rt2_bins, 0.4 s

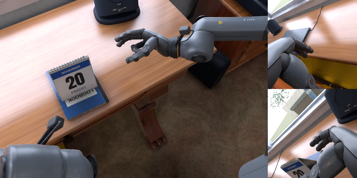R 447 -426 878, 79 58 -19, 55 -81 -20, 72, tips 16 3 123, 28 91 125, 6 91 124, -13 41 67. L 588 -23 926, 0 0 -100, -100 0 0, 96, tips 17 13 122, 29 -106 123, 6 -107 125, -18 -107 121. Camera 340 27 1475, 8 -48 -88, -98 -22 3

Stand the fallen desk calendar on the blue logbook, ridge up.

1 128 128 128 128 128 128 65 128 128 128 128 128 128 128 128 128 128 128 128 128 128 128 128 128 128 0 128 128 128 128 128 128 128 128 128 128 128 128
